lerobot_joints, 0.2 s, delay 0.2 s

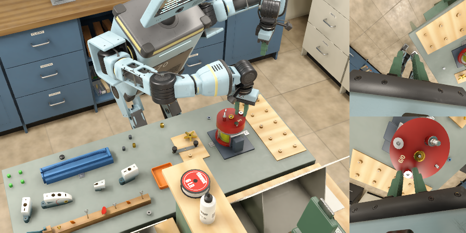R joints 127 2 -94 73 -79 89 -46, 519 50 136, 1 1 -100, -89 -46 -1, 23. L joints 144 71 -92 125 -68 105 -96, 368 327 220, 0 0 -100, 47 -88 0, 23. Torso joints 411. Base. Camera 1381 -948 1424, -56 43 -71, 62 78 -2
{"right_j1.pos": 127.3, "right_j2.pos": 1.9, "right_j3.pos": -94.0, "right_j4.pos": 73.4, "right_j5.pos": -78.5, "right_j6.pos": 89.1, "right_j7.pos": -46.5, "right_grip.pos": 21, "left_j1.pos": 144.0, "left_j2.pos": 71.2, "left_j3.pos": -91.7, "left_j4.pos": 125.0, "left_j5.pos": -68.0, "left_j6.pos": 104.9, "left_j7.pos": -95.5, "left_grip.pos": 21, "t1.pos": 410.9, "forward.pos": 0.0, "left.pos": 0.0, "turn_left.pos": 0.0}

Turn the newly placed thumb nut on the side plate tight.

{"right_j1.pos": 125.3, "right_j2.pos": 1.9, "right_j3.pos": -91.0, "right_j4.pos": 73.0, "right_j5.pos": -81.1, "right_j6.pos": 91.6, "right_j7.pos": -97.0, "right_grip.pos": 21, "left_j1.pos": 144.0, "left_j2.pos": 71.1, "left_j3.pos": -91.7, "left_j4.pos": 125.0, "left_j5.pos": -68.0, "left_j6.pos": 104.9, "left_j7.pos": -95.5, "left_grip.pos": 21, "t1.pos": 410.9, "forward.pos": 0.0, "left.pos": 0.0, "turn_left.pos": 0.0}
